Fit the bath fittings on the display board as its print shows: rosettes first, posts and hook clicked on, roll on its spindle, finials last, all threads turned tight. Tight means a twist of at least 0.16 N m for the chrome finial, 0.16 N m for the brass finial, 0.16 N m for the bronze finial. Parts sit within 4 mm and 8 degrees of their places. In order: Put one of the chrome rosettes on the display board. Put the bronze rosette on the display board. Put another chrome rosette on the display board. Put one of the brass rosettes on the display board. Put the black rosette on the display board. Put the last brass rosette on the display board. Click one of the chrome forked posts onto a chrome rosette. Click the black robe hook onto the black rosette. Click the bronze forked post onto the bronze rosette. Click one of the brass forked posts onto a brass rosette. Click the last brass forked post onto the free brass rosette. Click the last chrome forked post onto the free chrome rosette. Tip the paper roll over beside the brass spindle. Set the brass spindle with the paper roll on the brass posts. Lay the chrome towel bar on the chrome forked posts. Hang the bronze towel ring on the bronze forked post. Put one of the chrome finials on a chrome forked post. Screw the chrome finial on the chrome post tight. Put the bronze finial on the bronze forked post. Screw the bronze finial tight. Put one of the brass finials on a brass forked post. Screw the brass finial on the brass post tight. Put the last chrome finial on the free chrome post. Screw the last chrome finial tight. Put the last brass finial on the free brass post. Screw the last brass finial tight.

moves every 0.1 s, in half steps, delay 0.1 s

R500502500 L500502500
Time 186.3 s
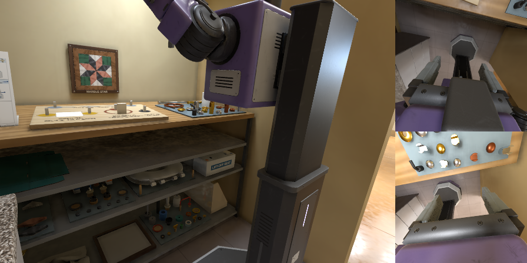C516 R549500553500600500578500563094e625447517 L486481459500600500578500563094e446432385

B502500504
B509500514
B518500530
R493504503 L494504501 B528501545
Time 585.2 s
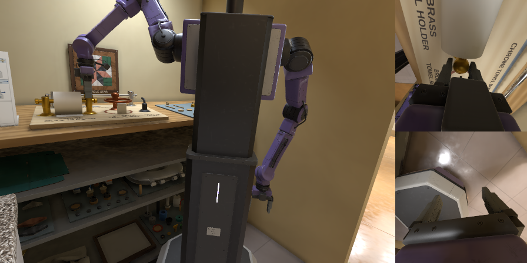C516 R594672483500600500599500490094e619537486 L379537485500600499431501573041e439428504

L500502500500394500500
L500502500500446500460
L500502500500522500500e500498500
L500502500500586500500
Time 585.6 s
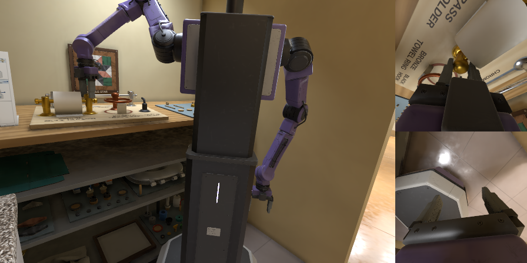C516 R594672483500600500599500490094e619537486 L379537485500600500408500539037e440430507

L500502500500628500500
L500502500500646500500
L500502500500650500500
L502502500500644500500e490476456
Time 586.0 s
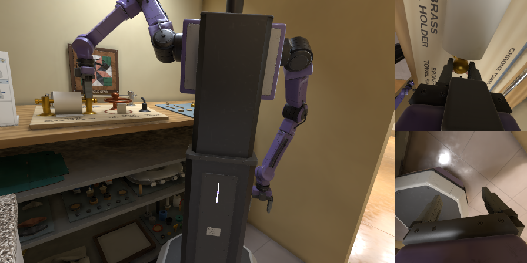C516 R594672483500600500599500490094e618537486 L378537485500600499448500586037e439427503

L502502500500606500500
L502502498500554500510
L502502498500478500503
L502502498500416500500
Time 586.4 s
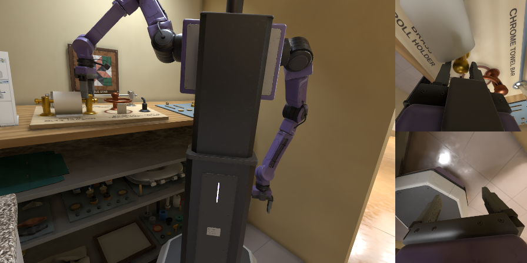C516 R594672483500600500599500490094e619537486 L379537485499600500500500600047e438424498

L500502500500374500500
L498502500500356500500
L498502500500348500500e511528546
L500502500502354500500
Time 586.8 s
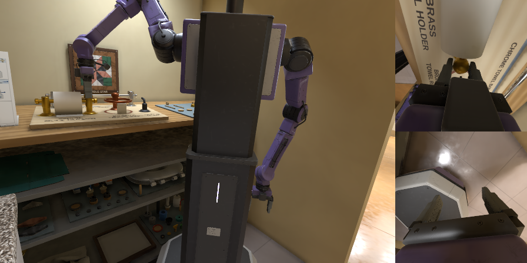C516 R594672483500600500599500490094e619537486 L379537485500600499440500580040e439427503

L500500500502394500500
L500502500500446500460
L500502500500522500500
L500502500500584500500e498488484
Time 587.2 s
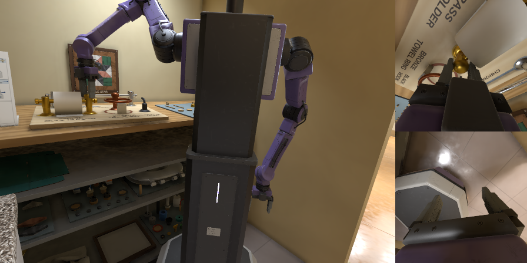C516 R594672483500600500599500490094e618537486 L379537485500600500408500539037e440430507

L500502500500628500500
L500502500500646500500
L500502500500652500500
L500502500500644500500
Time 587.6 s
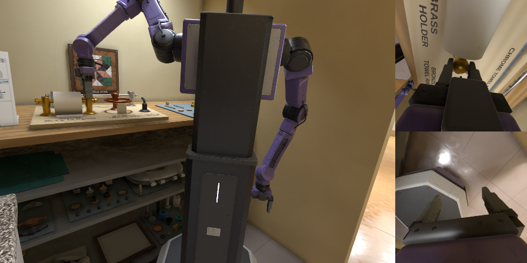C516 R594672483500600500599500490094e619537486 L379537485500600500448500586037e439427504

L500502498500606500500e492482469
L502502498500562500500
hold
hold
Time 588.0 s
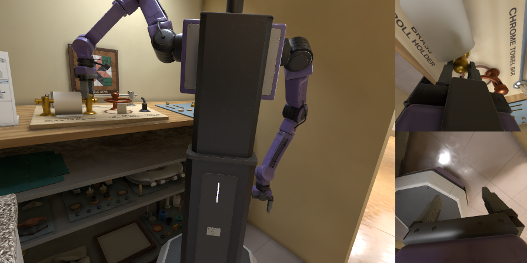C516 R594672483500600500599500490094e619537486 L379537485499600500502500600037e438424498

hold
hold
L500502498
L500502498500490500510
L500502498500452500503
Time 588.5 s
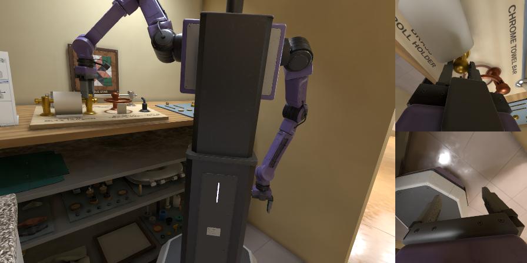C516 R594672483500600500599500490094e618537486 L379537485500600500503500600037e438424498

L500502498500406500500
L500500500500370500500
L500502502500354500500
L500502502500350500500e514528544
